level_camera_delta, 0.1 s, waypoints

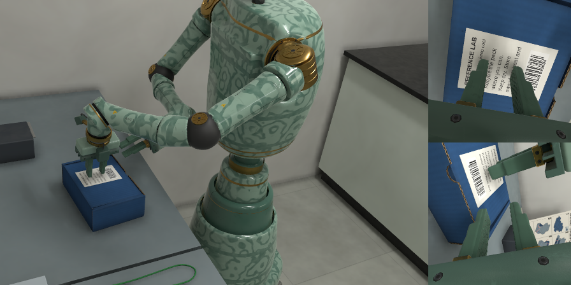R -171 818 1245, -78 35 -52, -29 -94 -19, 26. L -241 847 1160, -9 98 15, 83 0 56, 28. Base. Camera 945, 6 52 85, 99 -12 0

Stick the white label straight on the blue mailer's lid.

R458475575496501507504 L523513516501500500500 B500500500
